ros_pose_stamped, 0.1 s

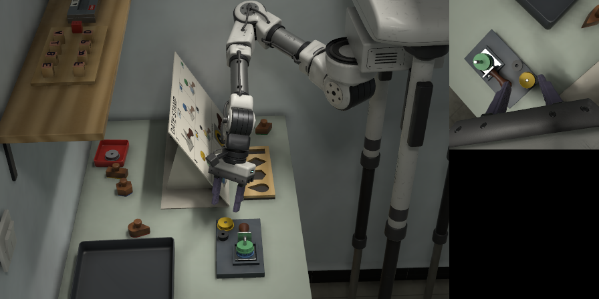R 573 138 97, 21 32 -92, 83 -56 -1, 53. Base. Camera 638 1568 1351, -4 -80 -60, -100 7 -3
pose: {position: {x: 0.5730, y: 0.1378, z: 0.0967}, orientation: {x: -0.867, y: -0.458, z: -0.171, w: 0.095}}
gripper: {position: 0.0534}
base: {forward: 0.0000, left: 0.0000, turn_left: 0.000}

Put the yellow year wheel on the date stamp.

pose: {position: {x: 0.5722, y: 0.1373, z: 0.0959}, orientation: {x: -0.866, y: -0.460, z: -0.170, w: 0.096}}
